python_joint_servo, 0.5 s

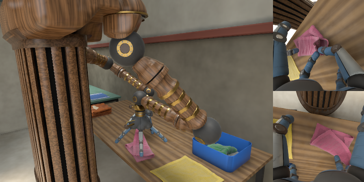R joints 44 45 -118 132 40 -103 44, 326 -12 105, 0 0 -100, 65 76 0, 195, tips 0 -108 179, 146 0 157, 0 107 179, -146 0 158. L joints 42 81 -124 101 107 -66 -41, 463 156 97, -49 -17 -85, -2 98 -18, 0, tips 0 11 175, 116 0 177, 0 -8 173, -129 0 171. Torso joints 459. Base. Camera -314 -770 649, 62 76 -22, 77 -64 -4
right.servo_j([0.763, 0.783, -2.058, 2.296, 0.694, -1.793, 0.768])
right.gripper.move(0.195)
right.move_thumb(0.000, -0.108, 0.179)
right.move_index(0.146, 0.000, 0.157)
right.move_middle(0.000, 0.107, 0.179)
right.move_ring(-0.146, 0.000, 0.158)
left.servo_j([0.729, 1.413, -2.173, 1.766, 1.863, -1.146, -0.714])
left.gripper.move(0.000)
left.move_thumb(0.000, 0.011, 0.175)
left.move_index(0.116, 0.000, 0.177)
left.move_middle(0.000, -0.008, 0.173)
left.move_ring(-0.129, 0.000, 0.171)
torso.move(0.459)
base.move(0.000, 0.000, 0.000)

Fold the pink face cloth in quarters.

right.servo_j([0.759, 0.778, -2.053, 2.282, 0.692, -1.790, 0.768])
right.gripper.move(0.185)
right.move_thumb(0.000, -0.103, 0.178)
right.move_index(0.145, 0.000, 0.157)
right.move_middle(0.000, 0.102, 0.179)
right.move_ring(-0.146, 0.000, 0.157)
left.move_thumb(0.000, -0.001, 0.167)
left.move_index(0.115, 0.000, 0.177)
left.move_middle(0.000, 0.007, 0.162)
left.move_ring(-0.130, 0.000, 0.170)
